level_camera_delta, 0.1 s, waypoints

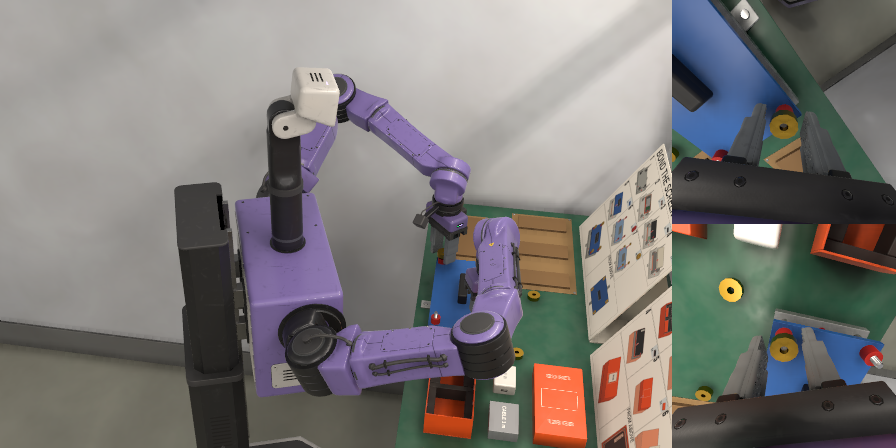R 316 1248 1374, 0 100 0, -97 0 -23, 38. L 248 1249 1595, 0 100 0, -53 0 85, 38. Base. Camera 1325, 0 59 81, 100 0 0

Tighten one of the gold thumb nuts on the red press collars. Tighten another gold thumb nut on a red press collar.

R500500500500435500500 L501500500500435500500 B500500500
